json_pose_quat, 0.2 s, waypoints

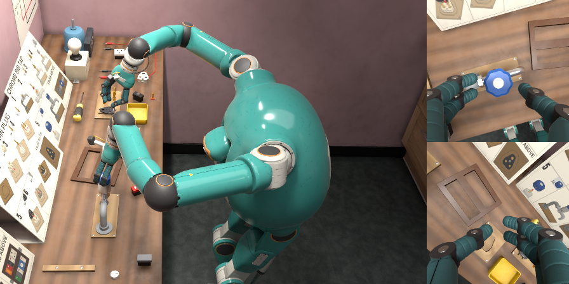R 514 -242 238, 42 5 -90, 70 -65 30, 14, tips 0 -16 145, 12 15 147, -12 15 147. L 512 69 187, 26 -9 -96, -33 -95 0, 56, tips 0 37 146, 12 -36 146, -12 -36 146. Base. Camera 362 1263 1381, -11 -74 -66, -99 8 8
{"right": {"position": [0.514, -0.242, 0.238], "rotation": [0.069, 0.883, 0.415, 0.208], "gripper": 0.014, "thumb": [0.000, -0.016, 0.145], "index": [0.012, 0.015, 0.147], "middle": [-0.012, 0.015, 0.147]}, "left": {"position": [0.512, 0.069, 0.187], "rotation": [0.022, 0.976, -0.164, 0.139], "gripper": 0.056, "thumb": [0.000, 0.037, 0.146], "index": [0.012, -0.036, 0.146], "middle": [-0.012, -0.036, 0.146]}, "base": [0.000, 0.000, 0.000]}

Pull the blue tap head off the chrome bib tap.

{"right": {"index": [0.012, 0.015, 0.146], "middle": [-0.012, 0.015, 0.146]}, "left": {"position": [0.515, 0.068, 0.172], "rotation": [0.020, 0.976, -0.165, 0.139], "index": [0.012, -0.036, 0.147], "middle": [-0.012, -0.036, 0.147]}}
